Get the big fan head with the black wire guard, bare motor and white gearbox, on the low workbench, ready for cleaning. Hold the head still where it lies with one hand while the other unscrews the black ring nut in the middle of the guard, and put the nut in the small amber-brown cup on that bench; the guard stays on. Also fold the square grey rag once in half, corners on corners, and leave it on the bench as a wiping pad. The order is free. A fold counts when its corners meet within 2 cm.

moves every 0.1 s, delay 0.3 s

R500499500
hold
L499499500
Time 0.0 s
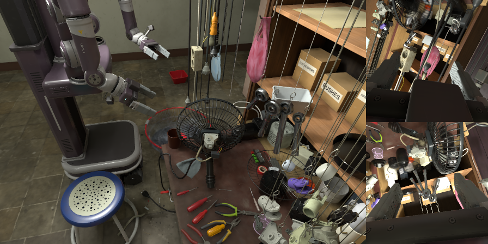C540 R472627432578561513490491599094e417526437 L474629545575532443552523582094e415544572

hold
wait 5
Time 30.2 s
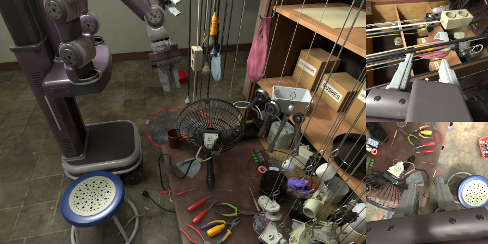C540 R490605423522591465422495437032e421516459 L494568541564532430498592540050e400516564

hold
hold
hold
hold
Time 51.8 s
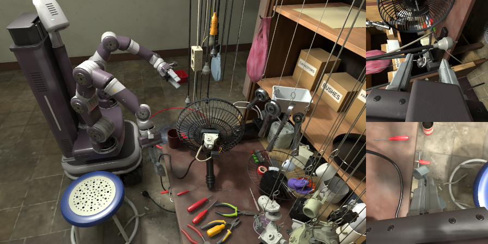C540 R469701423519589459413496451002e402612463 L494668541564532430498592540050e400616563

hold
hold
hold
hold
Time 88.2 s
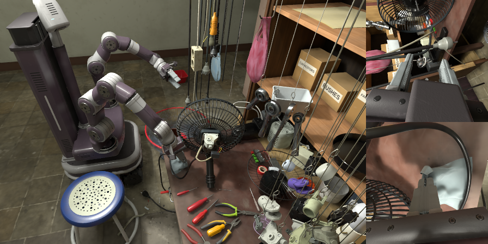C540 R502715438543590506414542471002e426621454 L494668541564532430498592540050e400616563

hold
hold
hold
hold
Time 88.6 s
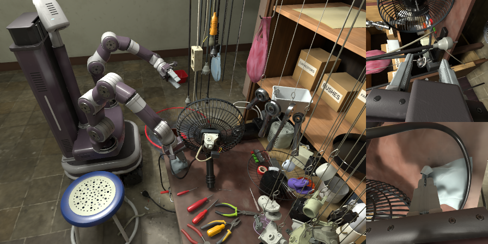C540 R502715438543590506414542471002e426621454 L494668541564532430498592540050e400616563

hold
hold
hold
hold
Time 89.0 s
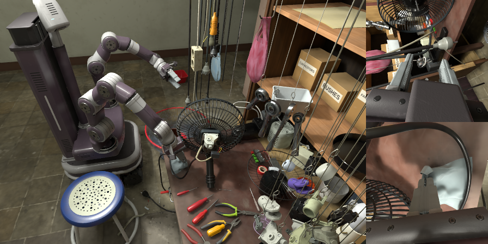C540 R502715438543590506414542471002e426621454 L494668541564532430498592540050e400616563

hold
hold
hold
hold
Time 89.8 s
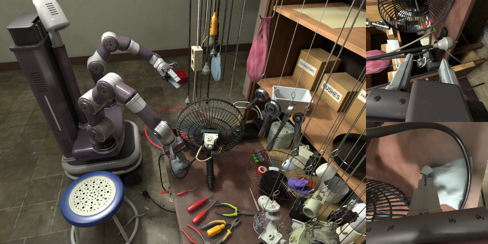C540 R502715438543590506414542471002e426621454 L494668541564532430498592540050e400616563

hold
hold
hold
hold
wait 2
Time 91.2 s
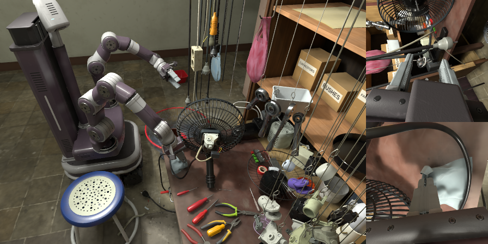C540 R502715438543590506414542471002e426621454 L494668541564532430498592540050e400616563

R512497501504498497500
R523493502507497493500
R518486500505498494500
R506477498
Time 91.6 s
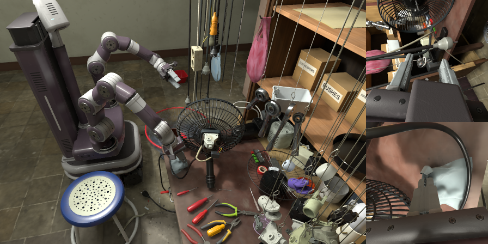C540 R503715438544589508415544471002e427621454 L494668541564532430498592540050e400616563

R493474497498502501500
R484477496496503503500
R478483496494504502500
R476488496494504501500
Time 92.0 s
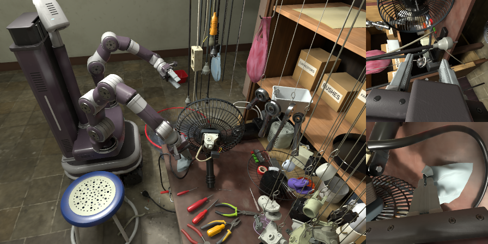C540 R507707438548587511417549472002e426620454 L494668541564532430498592540050e400616563

R483493498496503500500
hold
hold
hold
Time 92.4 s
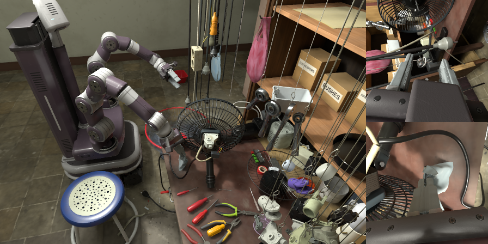C540 R499702437547588502415546473002e417616457 L494668541564532430498592540050e400616563

hold
hold
hold
hold
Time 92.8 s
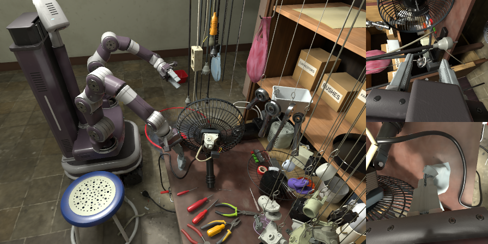C540 R498702437547588502415545473002e416616457 L494668541564532430498592540050e400616563

hold
hold
hold
hold
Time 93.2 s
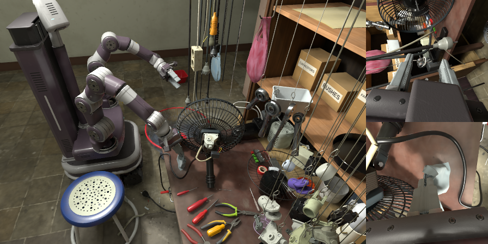C540 R498702437547588502415545473002e417616457 L494668541564532430498592540050e400616563

hold
hold
hold
hold
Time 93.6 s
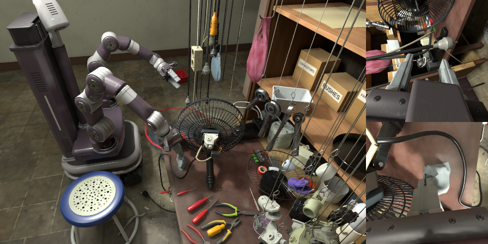C540 R498702437547588502415545473002e417616457 L494668541564532430498592540050e400616563

hold
hold
hold
hold
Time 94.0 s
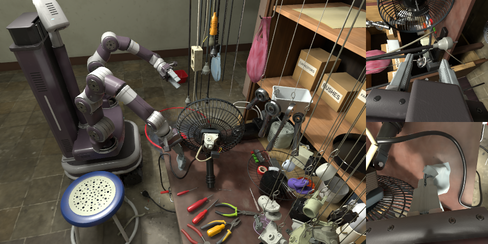C540 R498702437547588502415545473002e417616457 L494668541564532430498592540050e400616563

hold
hold
hold
hold
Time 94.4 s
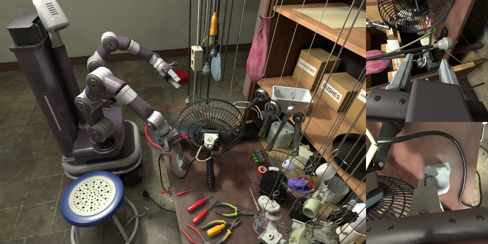C540 R498702437547588502415545473002e417616457 L494668541564532430498592540050e400616563

hold
hold
hold
hold
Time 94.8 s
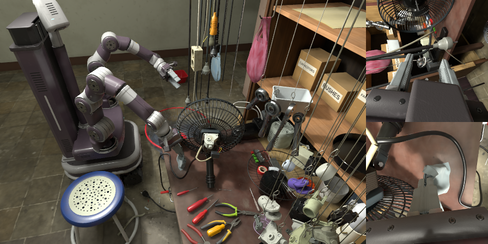C540 R498702437547588502415545473002e417616457 L494668541564532430498592540050e400616563

hold
hold
hold
hold
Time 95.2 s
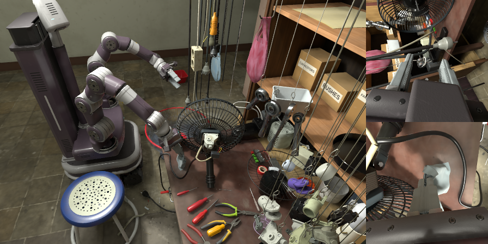C540 R498702437547588502415545473002e417616457 L494668541564532430498592540050e400616563

hold
hold
hold
hold
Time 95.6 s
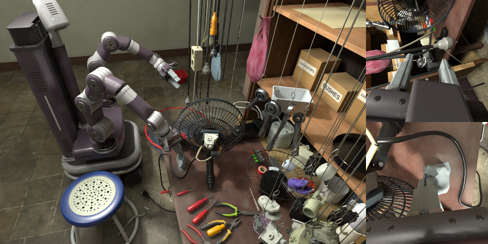C540 R498702437547588502415545473002e417616457 L494668541564532430498592540050e400616563

hold
hold
hold
hold
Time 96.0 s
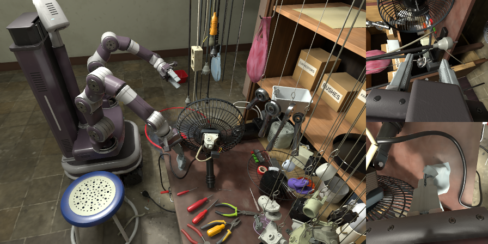C540 R498702437547588502415545473002e417616457 L494668541564532430498592540050e400616563

hold
hold
R507506496502498501500
R515513492503496501500
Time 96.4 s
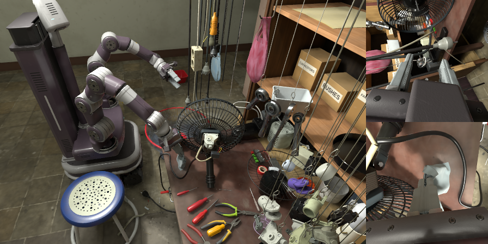C540 R498702437547588502415545473002e417616457 L494668541564532430498592540050e400616563

R518518493503496499500
R518519498502497497500
R517520502503499497500
R516520506503499496500
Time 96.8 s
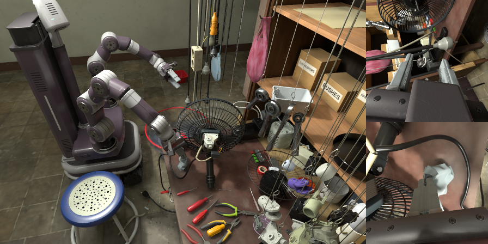C540 R503707434546589507416546470002e424619454 L494668541564532430498592540050e400616563

R516519510503499494500
R514517513503499494500
R508510510502500496500
hold
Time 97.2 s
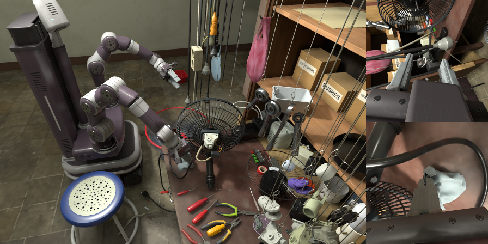C540 R511716436550586512419551471002e431625451 L494668541564532430498592540050e400616563

hold
hold
hold
hold
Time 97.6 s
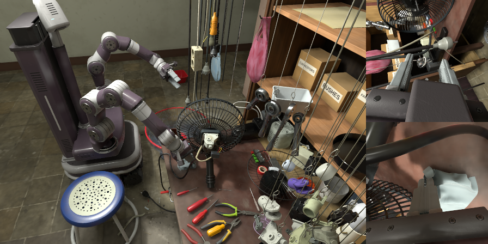C540 R513718439553584513421554472002e432627451 L494668541564532430498592540050e400616563

hold
hold
hold
hold
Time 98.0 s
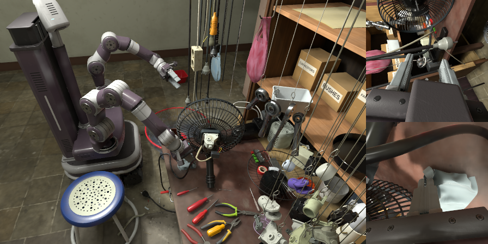C540 R513718439553584513421554472002e432627451 L494668541564532430498592540050e400616563

hold
hold
hold
hold
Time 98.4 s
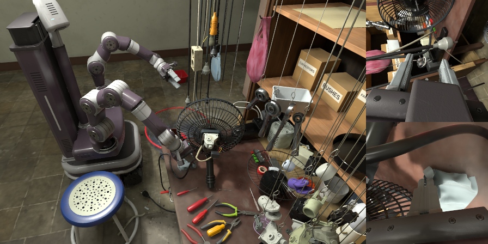C540 R513718439553584513421554472002e432627451 L494668541564532430498592540050e400616563

hold
hold
hold
hold
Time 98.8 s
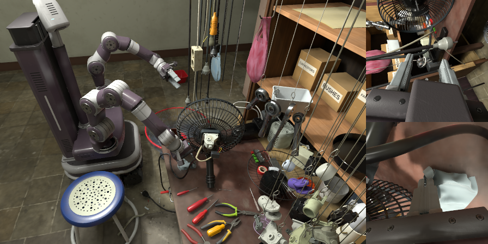C540 R513718439553584513421554472002e432627451 L494668541564532430498592540050e400616563

hold
hold
hold
hold
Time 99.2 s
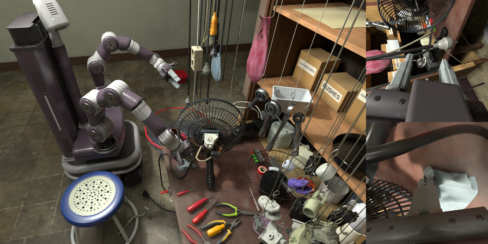C540 R513718439553584513421554472002e432627451 L494668541564532430498592540050e400616563

hold
hold
hold
hold
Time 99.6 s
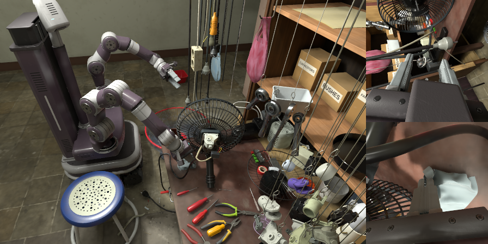C540 R513718439553584513421554472002e432627451 L494668541564532430498592540050e400616563

hold
hold
hold
hold
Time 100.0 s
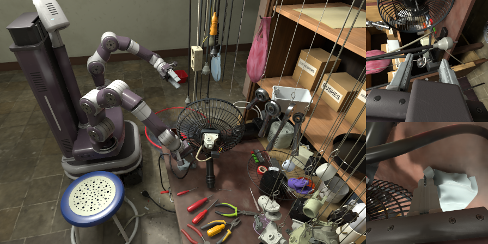C540 R513718439553584513421554472002e432627451 L494668541564532430498592540050e400616563

hold
hold
hold
hold
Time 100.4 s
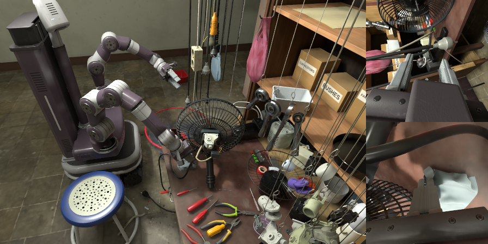C540 R513718439553584513421554472002e432627451 L494668541564532430498592540050e400616563

hold
hold
hold
hold
hold
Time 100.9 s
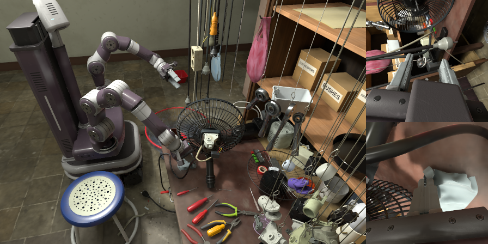C540 R513718439553584513421554472002e432627451 L494668541564532430498592540050e400616563

hold
hold
hold
hold
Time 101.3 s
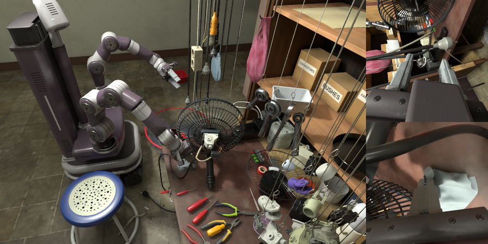C540 R513718439553584513421554472002e432627451 L494668541564532430498592540050e400616563

hold
hold
hold
hold
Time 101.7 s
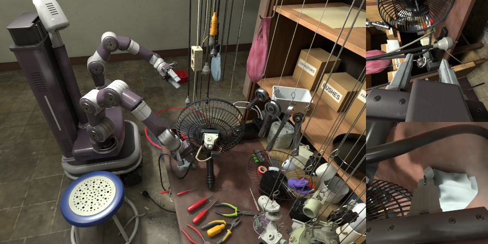C540 R513718439553584513421554472002e432627451 L494668541564532430498592540050e400616563

hold
hold
hold
hold
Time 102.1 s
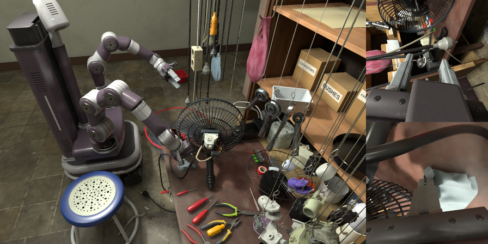C540 R513718439553584513421554472002e432627451 L494668541564532430498592540050e400616563

hold
hold
hold
hold
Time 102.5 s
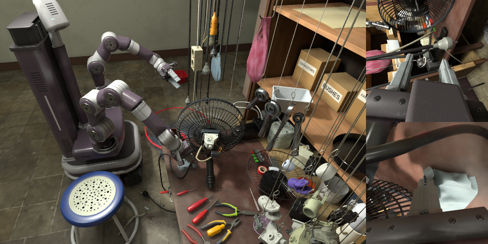C540 R513718439553584513421554472002e432627451 L494668541564532430498592540050e400616563

hold
hold
hold
hold
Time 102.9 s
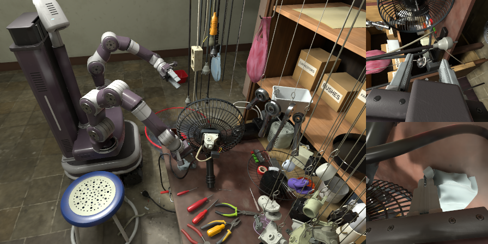C540 R513718439553584513421554472002e432627451 L494668541564532430498592540050e400616563

hold
hold
hold
hold
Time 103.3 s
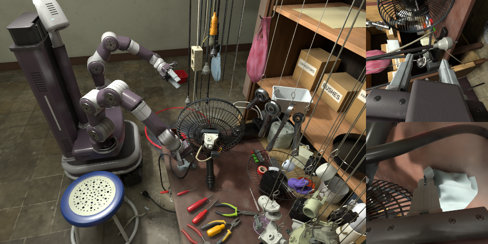C540 R513718439553584513421554472002e432627451 L494668541564532430498592540050e400616563

hold
hold
hold
hold
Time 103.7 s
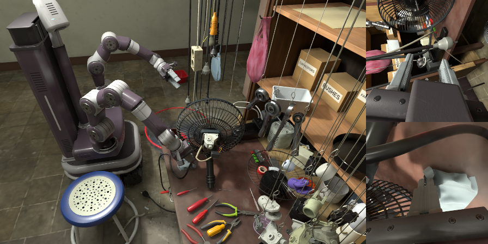C540 R513718439553584513421554472002e432627451 L494668541564532430498592540050e400616563

hold
hold
hold
hold
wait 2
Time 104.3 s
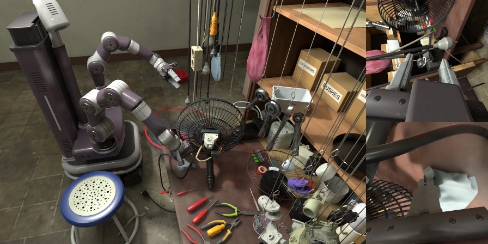C540 R513718439553584513421554472002e432627451 L494668541564532430498592540050e400616563

hold
hold
hold
hold
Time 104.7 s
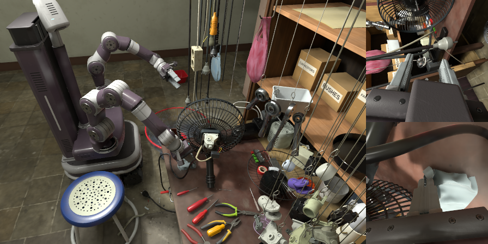C540 R513718439553584513421554472002e432627451 L494668541564532430498592540050e400616563

hold
hold
hold
hold
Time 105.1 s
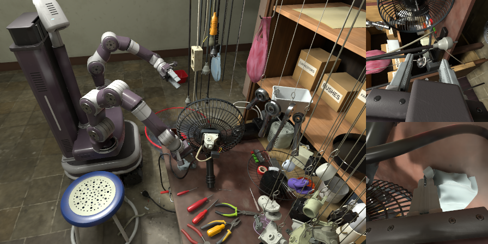C540 R513718439553584513421554472002e432627451 L494668541564532430498592540050e400616563

hold
hold
hold
hold
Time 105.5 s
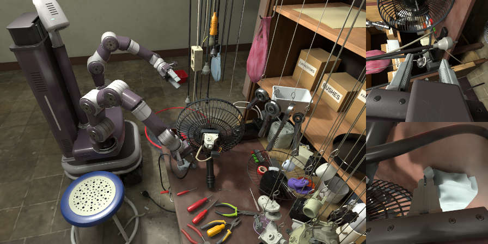C540 R513718439553584513421554472002e432627451 L494668541564532430498592540050e400616563

hold
hold
hold
hold
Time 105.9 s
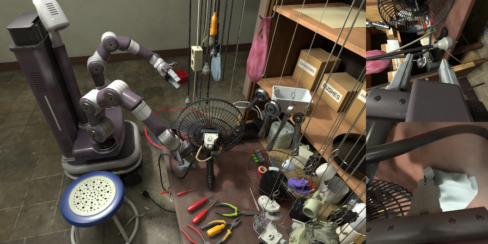C540 R513718439553584513421554472002e432627451 L494668541564532430498592540050e400616563

hold
hold
hold
hold
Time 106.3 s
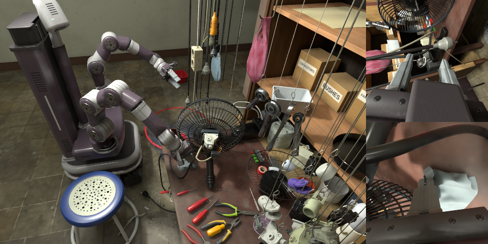C540 R513718439553584513421554472002e432627451 L494668541564532430498592540050e400616563

hold
hold
hold
hold
